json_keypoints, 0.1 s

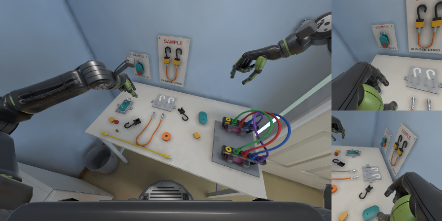R 496 -304 1126, -20 28 -94, 82 57 0, 22, tips 15 21 124, 15 72 125, 7 43 74, -10 40 66, -21 39 59. L 513 149 1039, 15 -35 -92, -95 -32 -3, 22, tips 15 -21 124, 15 -72 125, 7 -43 74, -10 -40 66, -21 -39 59. Base. Head 0 50. Camera 101 -2 1392, 64 0 -77, 0 -100 0
{"right": {"points": [519.0, -338.1, 1238.9, 478.5, -316.2, 1126.2, 512.7, -292.5, 1126.1], "thumb": [15.1, 21.2, 124.1], "index": [15.3, 72.3, 125.5], "middle": [6.5, 43.3, 73.9], "ring": [-9.7, 40.4, 66.1], "little": [-21.3, 38.9, 59.3]}, "left": {"points": [496.0, 191.5, 1150.1, 493.8, 142.4, 1038.7, 533.1, 155.8, 1039.8], "thumb": [15.2, -21.2, 124.2], "index": [15.1, -72.4, 125.4], "middle": [6.7, -43.1, 74.3], "ring": [-9.6, -39.9, 65.9], "little": [-20.9, -39.4, 59.1]}, "base": [0.0, 0.0, 0.000], "head": [0.000, 0.874]}

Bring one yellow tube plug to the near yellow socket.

{"right": {"points": [518.3, -337.5, 1239.4, 477.8, -315.6, 1126.7, 512.1, -291.9, 1126.7], "thumb": [15.2, 20.8, 124.1], "index": [15.2, 72.4, 125.5], "middle": [6.5, 43.2, 73.9], "ring": [-9.7, 40.4, 66.2], "little": [-20.6, 39.1, 59.0]}, "left": {"points": [495.4, 192.0, 1150.3, 493.3, 142.8, 1038.9, 532.6, 156.3, 1039.9], "thumb": [15.3, -20.3, 124.8], "index": [15.0, -72.1, 125.4], "middle": [6.6, -43.1, 74.5], "ring": [-9.6, -39.8, 65.8], "little": [-21.4, -39.5, 58.6]}, "base": [16.0, -3.4, 0.109]}
